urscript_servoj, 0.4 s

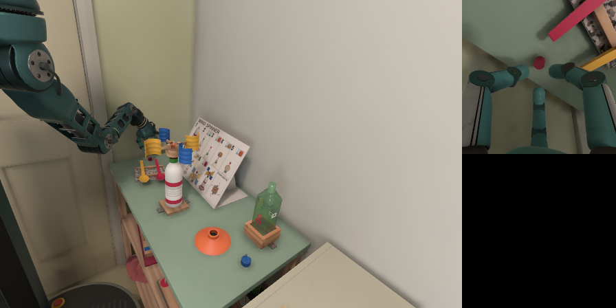R joints -69 35 69 -31 -69 -128, 338 509 61, 6 13 -99, -93 -35 -11, 31, tips 0 -24 152, 21 12 152, -21 12 152. Torso joints 637. Base. Camera 306 -601 587, 37 82 -43, 93 -36 11
servoj([-1.1990, 0.6148, 1.2012, -0.5448, -1.2085, -2.2407])
rq_move(201)
set_thumb([0.000, -0.024, 0.152])
set_index([0.021, 0.012, 0.152])
set_middle([-0.021, 0.012, 0.152])
set_torso([0.637])
set_base([0.000, 0.000, 0.0000])

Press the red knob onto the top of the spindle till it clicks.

servoj([-1.1904, 0.7976, 0.7558, -0.5692, -1.1381, -2.1305])
rq_move(200)
set_thumb([0.000, -0.025, 0.152])
set_base([0.000, 0.000, -0.0001])
